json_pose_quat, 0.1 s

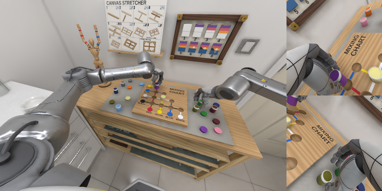R 644 -178 85, 2 0 -100, 97 26 2, 51, tips 13 17 134, 26 84 136, 7 84 136, -11 44 71. L 729 106 113, 2 -1 -100, -86 50 -2, 27, tips 15 -27 134, 25 -71 136, 6 -71 135, -11 -47 60. Base. Camera 136 25 531, 71 22 -67, 30 -95 0
{"right": {"position": [0.644, -0.178, 0.085], "rotation": [0.008, 0.610, 0.792, 0.009], "gripper": 0.051, "thumb": [0.013, 0.017, 0.134], "index": [0.026, 0.084, 0.136], "middle": [0.007, 0.084, 0.136], "ring": [-0.011, 0.044, 0.071]}, "left": {"position": [0.729, 0.106, 0.113], "rotation": [0.007, -0.499, 0.866, -0.009], "gripper": 0.027, "thumb": [0.015, -0.027, 0.134], "index": [0.025, -0.071, 0.136], "middle": [0.006, -0.071, 0.135], "ring": [-0.011, -0.047, 0.060]}, "base": [0.000, 0.000, 0.000]}

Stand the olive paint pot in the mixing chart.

{"right": {"position": [0.644, -0.178, 0.078], "gripper": 0.046, "thumb": [0.014, 0.020, 0.135], "index": [0.026, 0.080, 0.136], "middle": [0.007, 0.081, 0.136]}, "left": {"position": [0.729, 0.106, 0.106], "gripper": 0.013, "thumb": [0.013, -0.038, 0.131], "index": [0.025, -0.064, 0.134], "middle": [0.006, -0.067, 0.134], "ring": [-0.011, -0.046, 0.061]}}
